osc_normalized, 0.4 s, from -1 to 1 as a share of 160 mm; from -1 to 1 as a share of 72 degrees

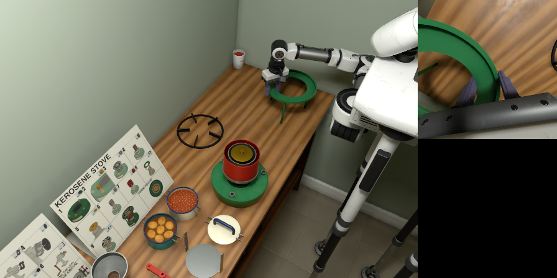R 614 -237 955, 0 0 -100, 56 83 0, 44. Base. Camera 179 1006 2042, 36 -57 -74, -85 -53 -1

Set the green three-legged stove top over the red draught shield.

[0.030, 0.102, 0.345, 0.000, 0.000, 0.000, 0.38, 0.000, 0.000, 0.000]
